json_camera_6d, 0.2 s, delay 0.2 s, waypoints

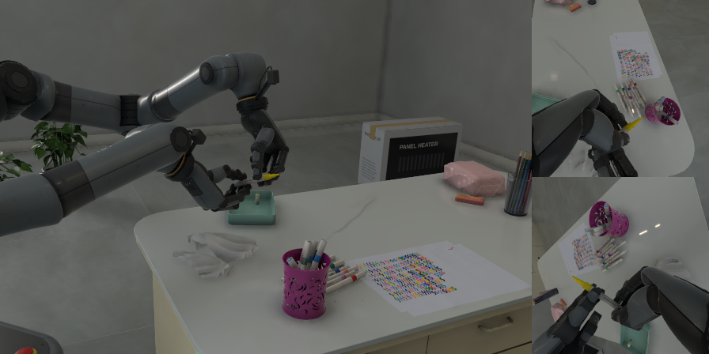R -49 13 1115, 65 -16 74, 21 98 3, 5, tips 17 35 124, 24 56 124, 6 57 125, -13 51 121. L -6 -1 1085, -22 88 -42, -65 -46 -60, 6, tips 16 -34 124, 24 -56 124, 6 -56 125, -13 -41 59. Camera 557, 3 -94 -33
{"right": {"position": [-0.049, 0.013, 1.115], "rotation": [0.727, -0.139, -0.673, 0.210, 0.977, 0.025], "gripper": 0.005, "thumb": [0.017, 0.035, 0.124], "index": [0.024, 0.056, 0.124], "middle": [0.006, 0.057, 0.125], "ring": [-0.013, 0.051, 0.121]}, "left": {"position": [-0.006, -0.001, 1.085], "rotation": [0.723, -0.139, -0.677, -0.654, -0.456, -0.604], "gripper": 0.006, "thumb": [0.016, -0.034, 0.124], "index": [0.024, -0.056, 0.124], "middle": [0.006, -0.056, 0.125], "ring": [-0.013, -0.041, 0.059]}}

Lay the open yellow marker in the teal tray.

{"right": {"position": [-0.048, 0.013, 1.115], "rotation": [0.727, -0.139, -0.673, 0.210, 0.977, 0.025], "gripper": 0.009, "thumb": [0.016, 0.032, 0.124], "index": [0.024, 0.059, 0.125], "middle": [0.006, 0.060, 0.125], "ring": [-0.013, 0.054, 0.121]}, "left": {"position": [-0.005, -0.002, 1.085], "rotation": [0.723, -0.139, -0.677, -0.653, -0.456, -0.604], "gripper": 0.000, "thumb": [0.018, -0.047, 0.120], "index": [0.023, -0.050, 0.122], "middle": [0.006, -0.050, 0.122], "ring": [-0.013, -0.042, 0.056]}}
